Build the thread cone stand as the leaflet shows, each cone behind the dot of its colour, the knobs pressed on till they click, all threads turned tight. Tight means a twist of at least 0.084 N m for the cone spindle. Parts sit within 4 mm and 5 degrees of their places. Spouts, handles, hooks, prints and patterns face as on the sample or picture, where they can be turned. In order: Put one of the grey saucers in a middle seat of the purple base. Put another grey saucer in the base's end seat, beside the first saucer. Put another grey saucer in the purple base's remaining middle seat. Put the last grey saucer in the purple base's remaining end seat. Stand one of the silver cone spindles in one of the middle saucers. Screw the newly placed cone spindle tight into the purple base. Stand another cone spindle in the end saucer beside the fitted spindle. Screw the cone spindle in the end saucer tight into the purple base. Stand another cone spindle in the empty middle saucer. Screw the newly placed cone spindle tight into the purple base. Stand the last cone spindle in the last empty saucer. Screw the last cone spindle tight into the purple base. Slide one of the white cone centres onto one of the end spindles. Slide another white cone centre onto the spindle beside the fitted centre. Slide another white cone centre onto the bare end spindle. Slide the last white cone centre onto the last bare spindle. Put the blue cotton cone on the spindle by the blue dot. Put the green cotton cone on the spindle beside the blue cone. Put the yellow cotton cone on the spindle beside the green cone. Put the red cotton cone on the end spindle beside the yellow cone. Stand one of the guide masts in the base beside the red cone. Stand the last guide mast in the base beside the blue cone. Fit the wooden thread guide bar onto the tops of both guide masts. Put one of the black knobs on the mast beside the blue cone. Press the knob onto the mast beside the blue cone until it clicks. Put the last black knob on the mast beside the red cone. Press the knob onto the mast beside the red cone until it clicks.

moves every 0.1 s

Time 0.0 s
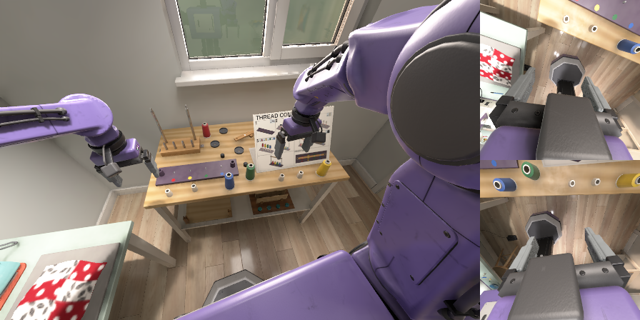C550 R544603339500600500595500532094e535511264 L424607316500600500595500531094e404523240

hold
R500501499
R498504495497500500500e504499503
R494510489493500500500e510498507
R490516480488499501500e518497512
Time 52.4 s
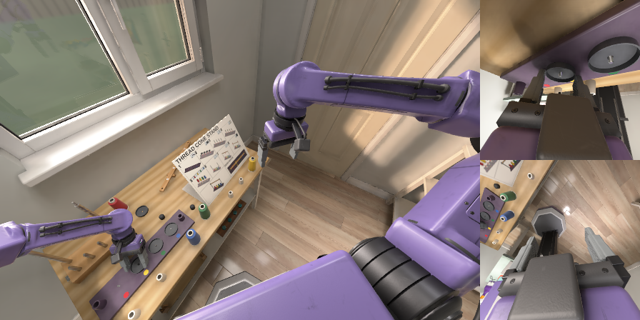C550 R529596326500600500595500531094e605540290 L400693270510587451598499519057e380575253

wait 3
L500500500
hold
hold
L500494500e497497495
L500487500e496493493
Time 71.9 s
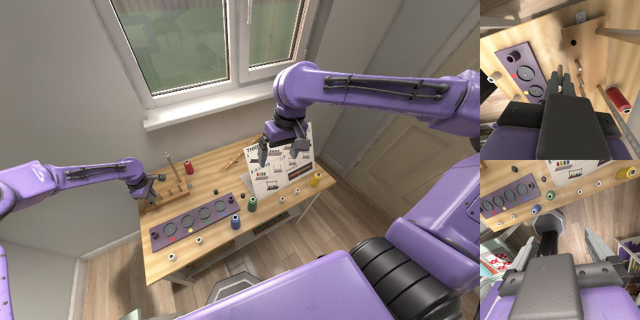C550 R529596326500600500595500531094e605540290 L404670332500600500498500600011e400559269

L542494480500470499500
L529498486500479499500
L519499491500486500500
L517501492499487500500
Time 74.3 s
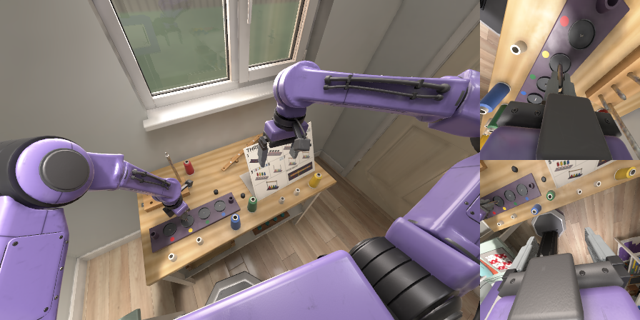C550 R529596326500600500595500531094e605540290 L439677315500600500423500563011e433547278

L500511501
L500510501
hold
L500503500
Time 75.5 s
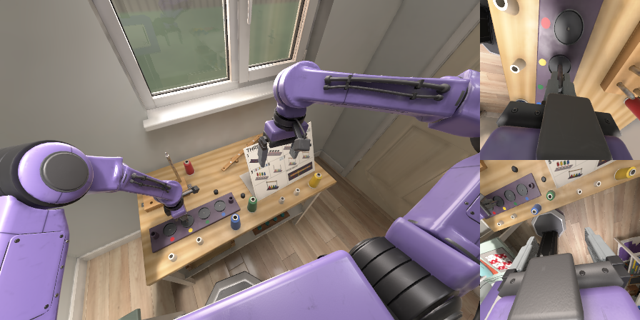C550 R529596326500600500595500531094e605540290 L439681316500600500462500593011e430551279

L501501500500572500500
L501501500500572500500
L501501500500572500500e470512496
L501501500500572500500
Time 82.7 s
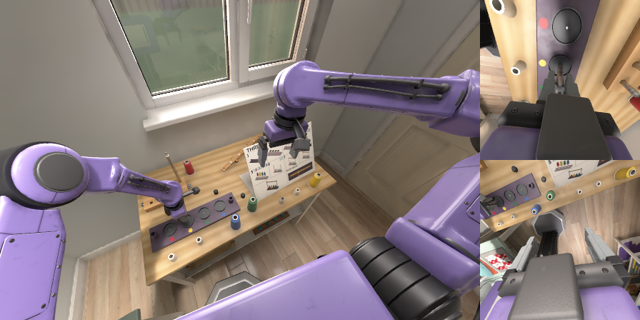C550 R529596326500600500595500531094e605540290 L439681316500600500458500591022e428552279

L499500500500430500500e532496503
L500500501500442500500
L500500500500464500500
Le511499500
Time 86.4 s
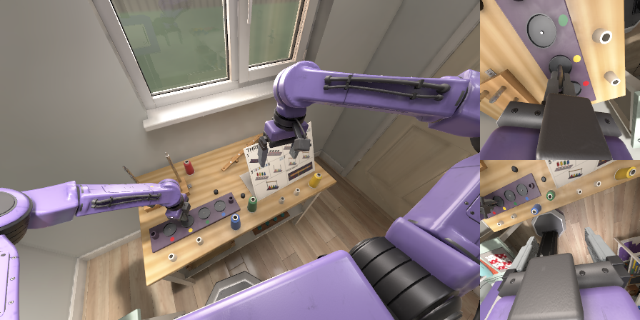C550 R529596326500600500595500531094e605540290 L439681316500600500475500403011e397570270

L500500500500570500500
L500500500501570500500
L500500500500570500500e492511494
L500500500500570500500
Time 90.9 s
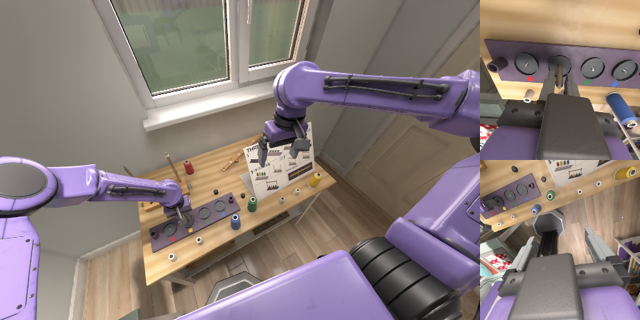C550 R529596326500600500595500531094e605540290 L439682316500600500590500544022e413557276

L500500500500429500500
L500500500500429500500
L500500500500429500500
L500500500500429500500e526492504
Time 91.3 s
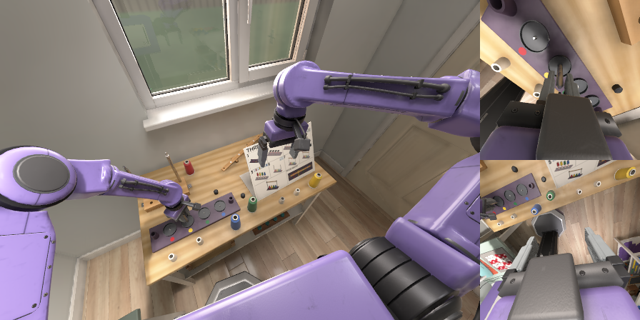C550 R529596326500600500595500531094e605540290 L439682316500600500538500593022e423553278

L500499501500429500500
L499499500500429500500
L499500500500429500500
L500500500500429500500
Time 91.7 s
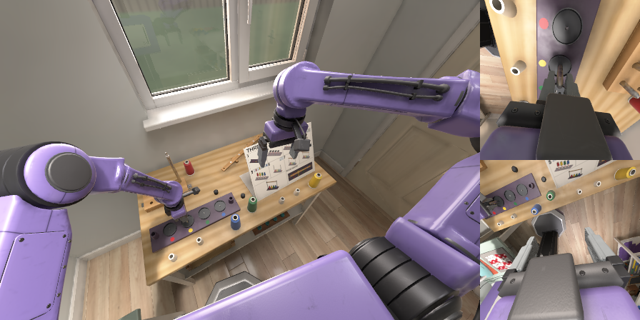C550 R529596326500600500595500531094e605540290 L439682316500600500457500590022e432551279

L500500500500429500500
L500500500500442500500
L500500500500464500500
L500500500500484500500
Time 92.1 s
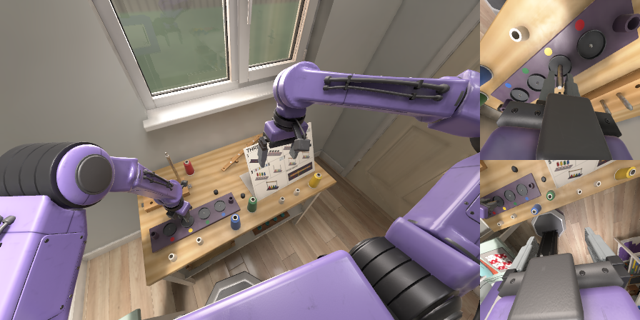C550 R529596326500600500595500531094e605540290 L439682316501600500405501532022e439551280

hold
hold
hold
L500500500500500500478
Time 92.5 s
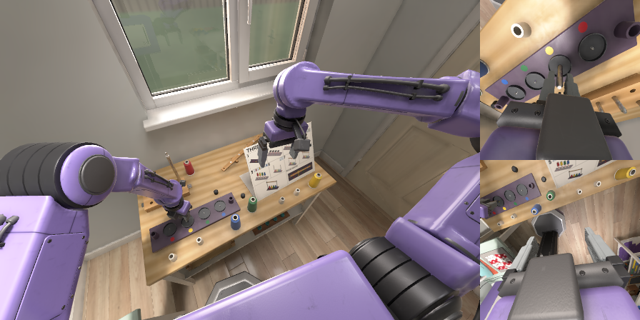C550 R529596326500600500595500531094e605540290 L439682316500600500404500528022e440551280

hold
hold
hold
L500500500500504500500
L500500500500523500500
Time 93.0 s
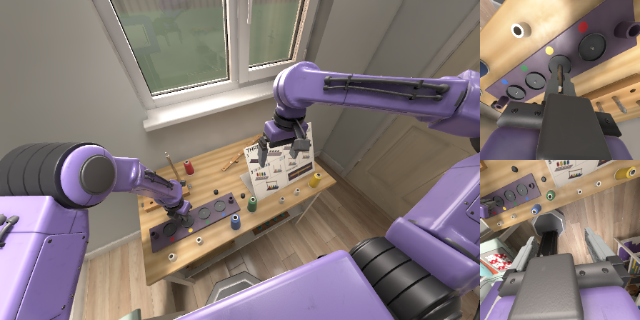C550 R529596326500600500595500531094e605540290 L439682316500600500404500529011e440551280

L500500500500545500500
L500500500500562500500
L500500500500569500500
L500500500500570500500
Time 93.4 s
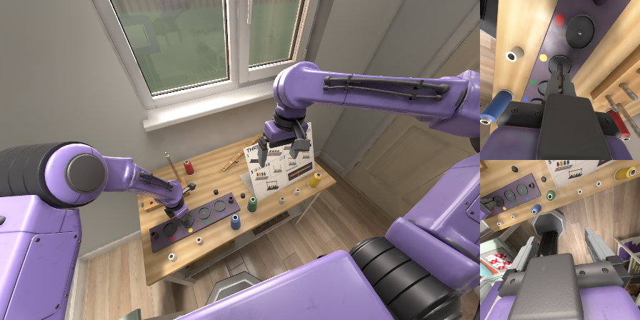C550 R529596326500600500595500531094e605540290 L439682316500600500438500578011e435551280

L500500500500571500500e473504498
L500500500500571500500
L500500500500571500500
L500500500500570500500
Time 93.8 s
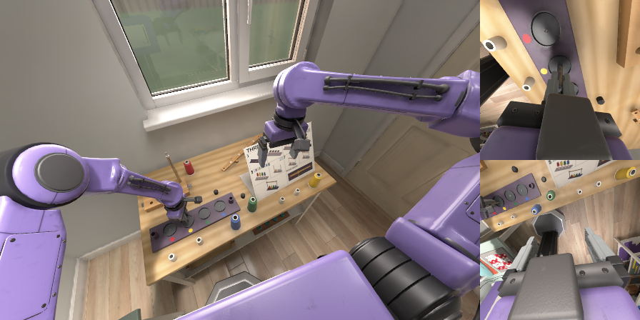C550 R529596326500600500595500531094e605540290 L439682316500600500505500600011e427553279

L500500500499570500500e469510495
L500500500499571500500
L500500500499571500500
L500500500500571500500e469515493
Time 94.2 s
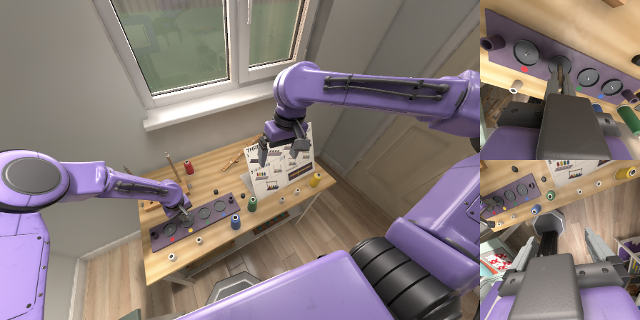C550 R529596326500600500595500531094e605540290 L439682316500600500583500556011e417556277

L500500500500570500500
L500500500499570500500
L500500500499571500500e475517492
L500500500500571500500
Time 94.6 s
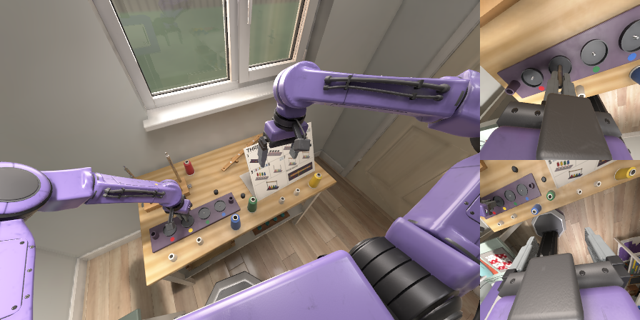C550 R529596326500600500595500531094e605540290 L439682316500600500599500488011e408561275

L500500500500571500500e478518492
L500500500500571500500
L500500500500571500500e482516492
L500500500500571500500
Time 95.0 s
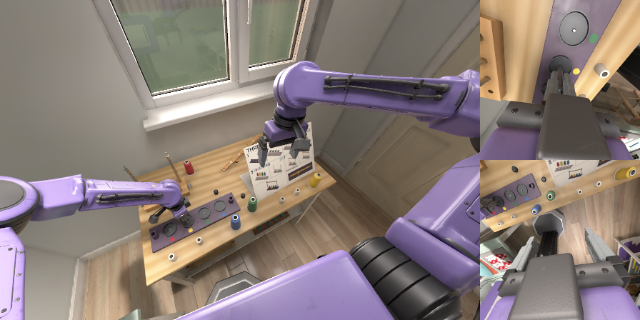C550 R529596326500600500595500531094e605540290 L439682316500600500549500413011e401566272

L500500500500571500500e486516493
L500500500500571500500
L501500500500571500500e488515493
L501500500500571500500
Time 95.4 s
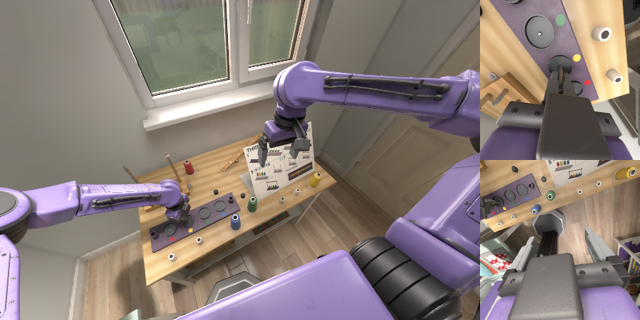C550 R529596326500600500595500531094e605540290 L439682316500600500470500405011e397571270

L501500500500571500500e489515493
L501500500501571500500
L501500500501571500500
L500500500501571500500e493510494
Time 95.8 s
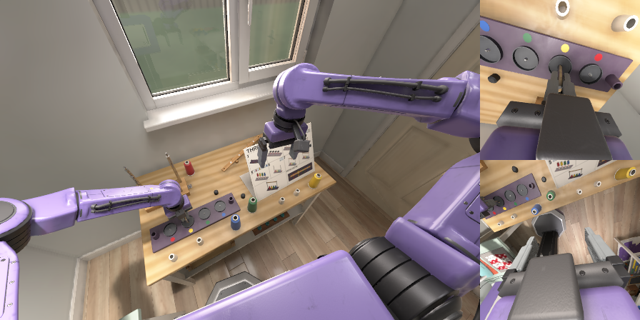C550 R529597326500600500595500531094e605540291 L439683316500600500409500457011e394576268

L500500500501571500500
L500500500501571500500e492512494
L500500500500571500500
L500500500500571500500e494512494
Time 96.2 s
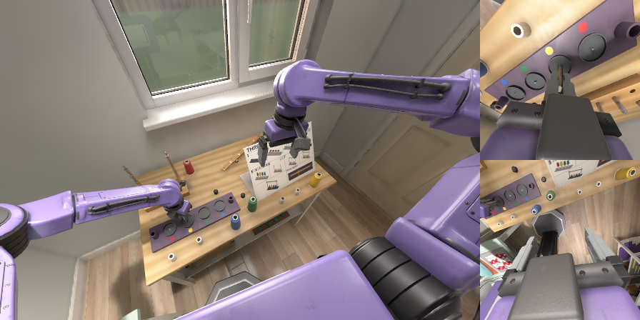C550 R529596326500600500595500531094e605540290 L439682316500600500407500538011e392579266

L500500500500567500500
L500500500500548499500
L500500500500526499500
hold
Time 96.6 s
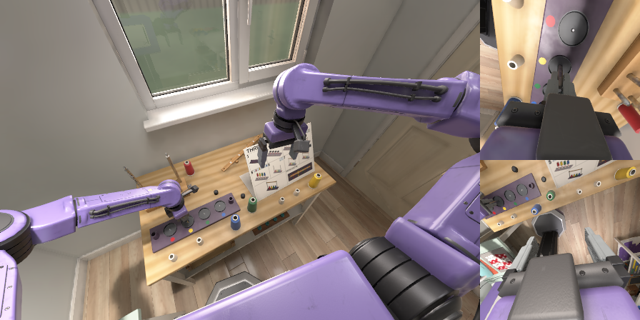C550 R529597326500600500595500531094e605540291 L439683316500600500446500584011e390582265

hold
hold
hold
L500500500500500500511
hold
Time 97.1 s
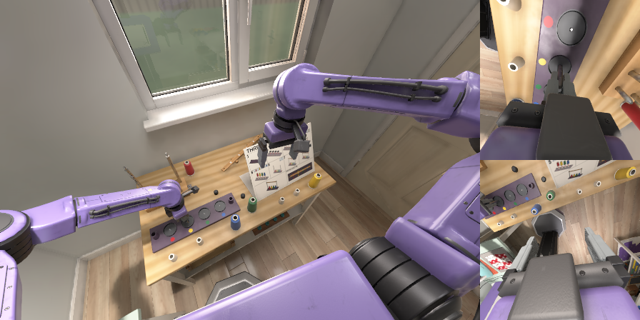C550 R529597326500600500595500531094e605540291 L439683316500600500447500585020e390582265

hold
hold
L501499500500488499500
L501499500500466499500e500498500
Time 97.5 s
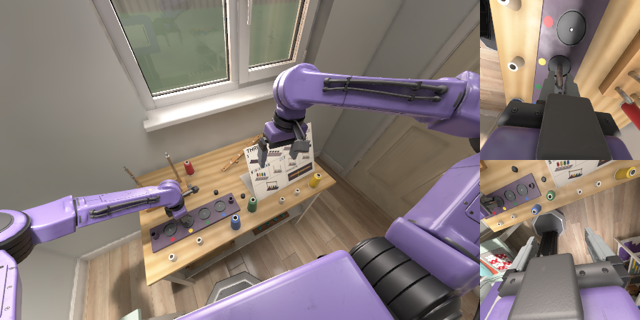C550 R529597326500600500595500531094e605540290 L439683316500600500445500584022e391582265

L500500500500446500500
L500500500500434500500
L500500500500431500500e504490503
L500500500500429500500
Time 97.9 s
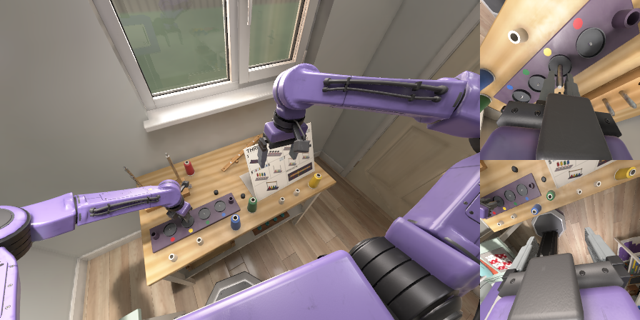C550 R529597326500600500595500531094e605540291 L439683316501600500405501531022e392579266

L500500499500429500500e505490504
L500499500500429500500
L500500500500429500500e507489505
L500499500500429500500
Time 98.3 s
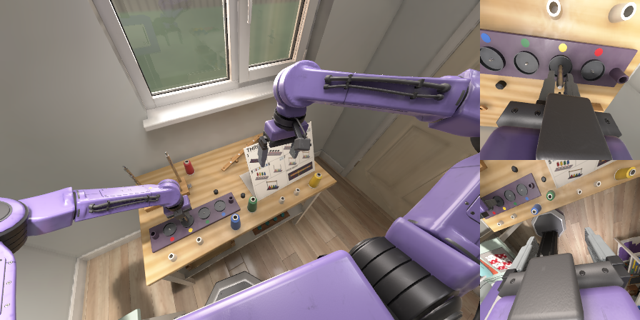C550 R529595326500600500595500531094e605540290 L439681316500600501413501451022e394574268

L500500499500429500500e507490505
L499499500500429500500
L500500500499429500500
L499500500499429500500e511489507
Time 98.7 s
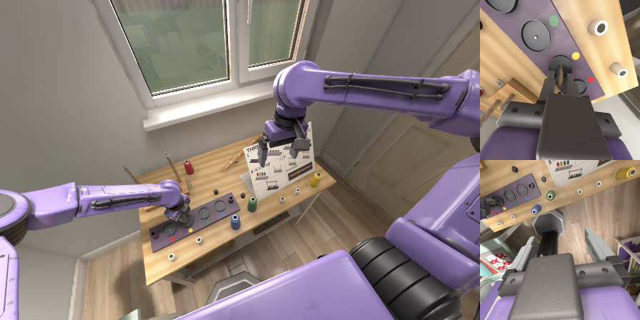C550 R529596326500600500595500531094e605540290 L439682316500600501466501406022e397570270

L500500500499429500500
L500500500500429500500
L500500500500429500500e515485507
L500500500500429500500
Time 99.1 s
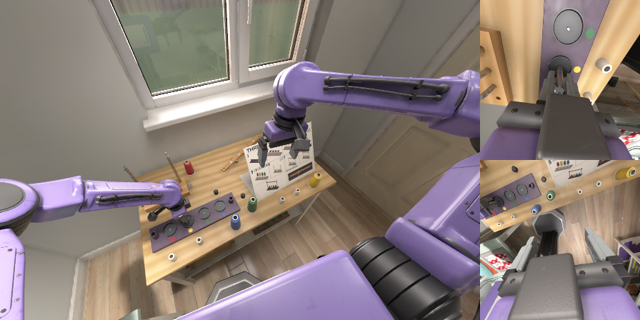C550 R529596326500600500595500531094e605540290 L439682316500600500555500417022e401566272

L500500500500429500500e517486507
L500500500500430500500
L500499500500430500500
L500499500500429500500e522485507
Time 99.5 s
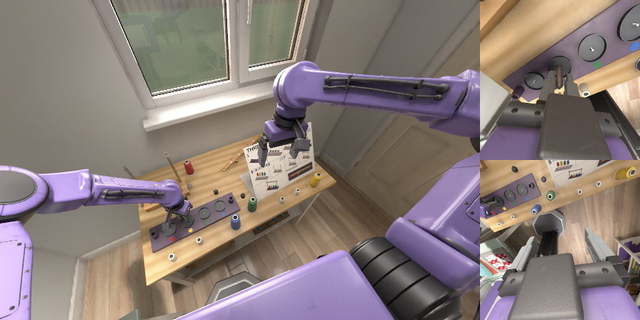C550 R529596326500600500595500531094e605540290 L439682316500600500599500484022e408561275

L500499500500429500500
L500500500500429500500
L500500500500429500500
L500500500500429500500e526489505
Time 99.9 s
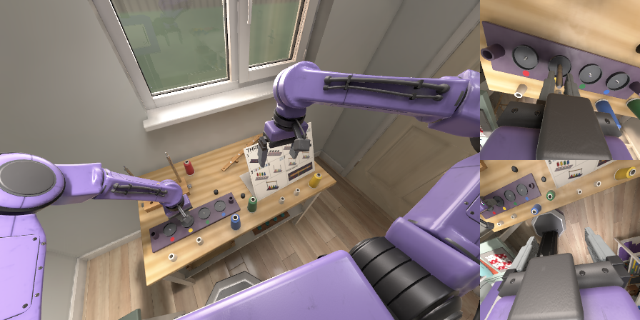C550 R529596326500600500595500531094e605540290 L439682316500600500579500562022e417556277

L500500500500442500500
L499500500500464500500
hold
hold
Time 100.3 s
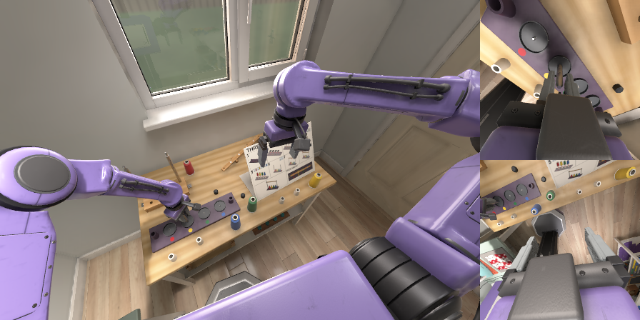C550 R529596326500600500595500531094e605540290 L439682316500600500538500593022e422554278

hold
L500500500500500500500
L501499500500500500478
hold
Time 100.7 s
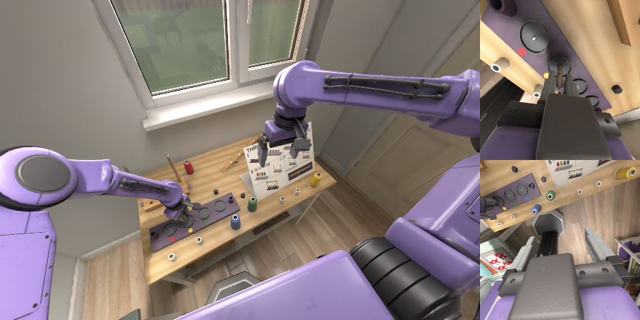C550 R529596326500600500595500531094e605540290 L439682316500600500537500593012e422554278

hold
L500500500
L500500500500504500500
L500500500500523500500
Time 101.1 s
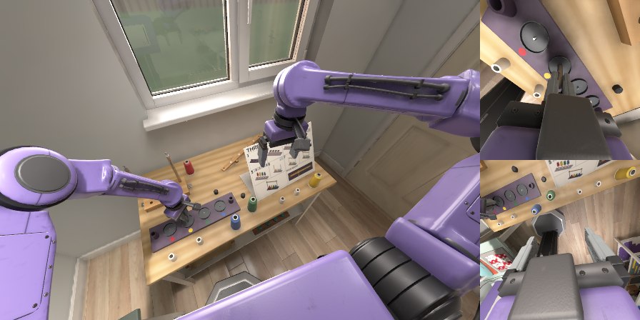C550 R529596326500600500595500531094e605540290 L439682316500600500540500592011e422554278

L500500500500545500500
L500500500500561500500
L500500500500568500500e471513494
L500500500500569500500
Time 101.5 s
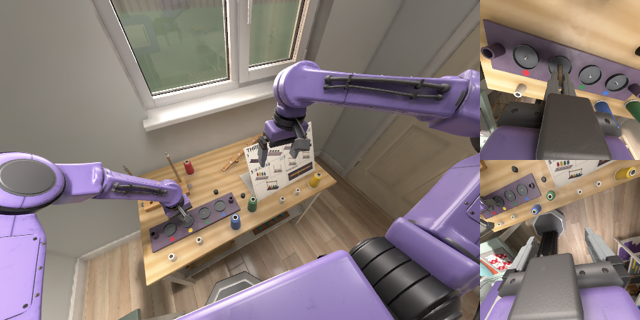C550 R529596326500600500595500531094e605540290 L439682316500600500589500546011e416556277

L500500500500570500500
L500500500500570500500e473517492
L500500500500570500500
L500500500500570500500
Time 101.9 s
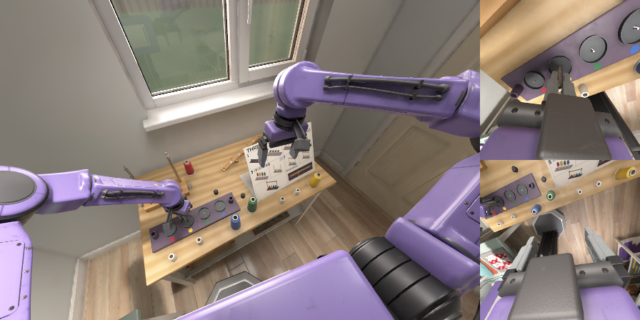C550 R529596326500600500595500531094e605540290 L439682316500600500597500477011e407562274

L500500500500570500500e480517492
L500500500500570500500
L500500500500570500500e482518492
L500500500500571500500
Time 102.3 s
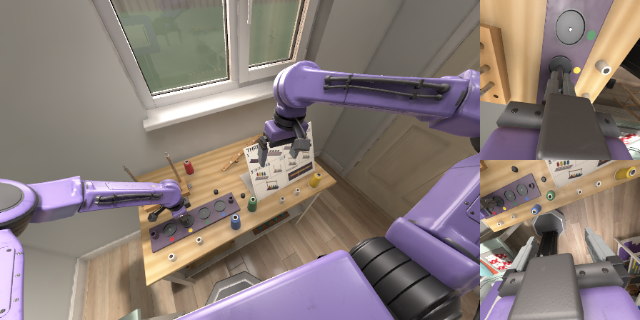C550 R529596326500600500595500531094e605540290 L439682316500600500541500409011e400567272

L500500500500571500500
L500500500500571500500e488514493
L500500500500570500500
L500500500500570500500e489515493
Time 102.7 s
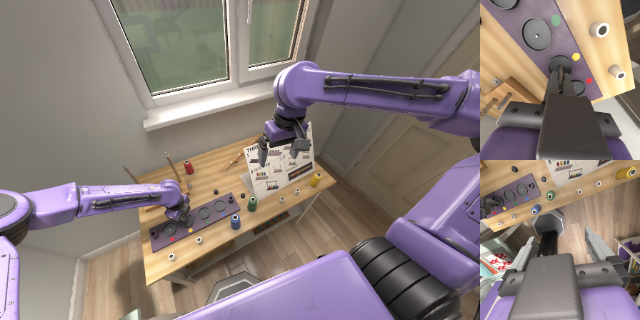C550 R529596326500600500595500531094e605540290 L439682316500600500461500408011e396571270

L500500500500570500500
L500500500500570500500e491514494
L500500500500571500500
L500500500500571500500
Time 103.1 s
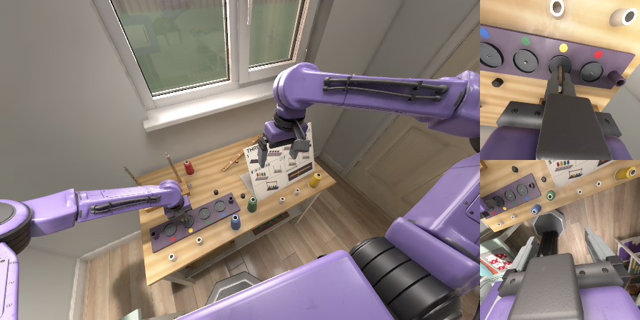C550 R529597326500600500595500531094e605540291 L439683316500600500406500465011e393577268

L500500500500571500500e493511494
L500500500500570500500
L500500500500570500500
L501500500500570500500e495511495
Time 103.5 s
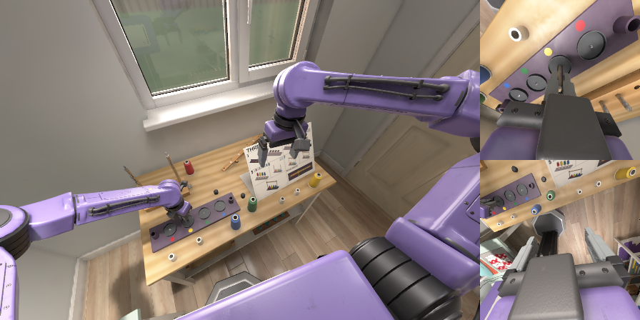C550 R529596326500600500595500531094e605540290 L439682316500600500410500544011e391579266

L501500500500567500500
L500500500500549500500
L500500500500527499500
hold
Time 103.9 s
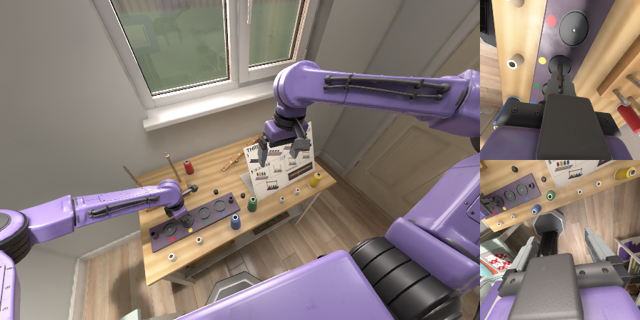C550 R529596326500600500595500531094e605540290 L439682316500600500443500582011e390581265

hold
hold
L500500500500501500500
L500500500500501500511
hold
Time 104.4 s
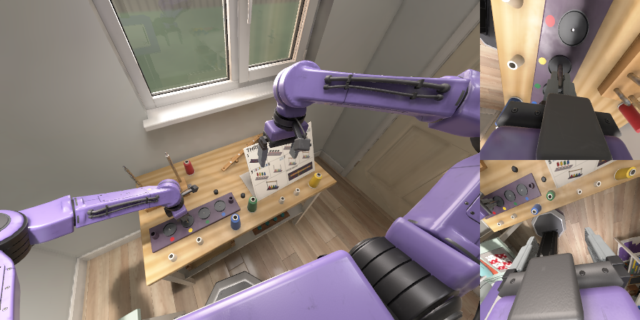C550 R529596326500600500595500531094e605540290 L439682316500600500444500583022e390581265

hold
hold
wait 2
L500494500
L500486500
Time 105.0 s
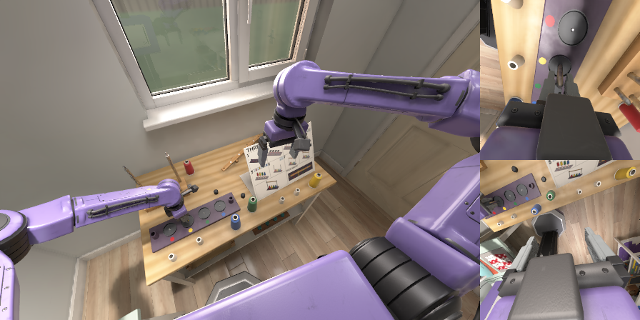C550 R529596326500600500595500531094e605540290 L439681316501600500445500583022e390581265

L500473500500499500500
L498461501500496500500e493479492
L493450504500485500500e491474489
L488446508500473500500
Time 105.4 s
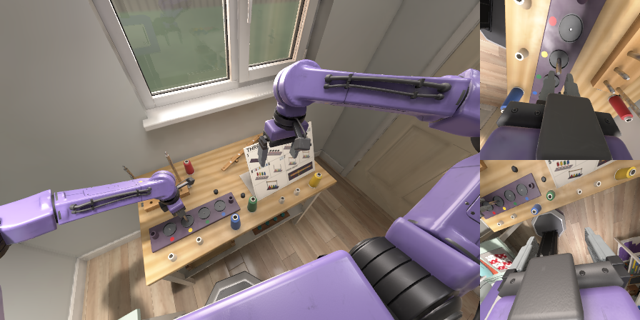C550 R529595326500600500595500531094e605540290 L438668317501600501437500578022e388575262

L483452512499462500500
L481463514499456500510
L479478515499453500500e500483496
L479489515500453500500e501489498
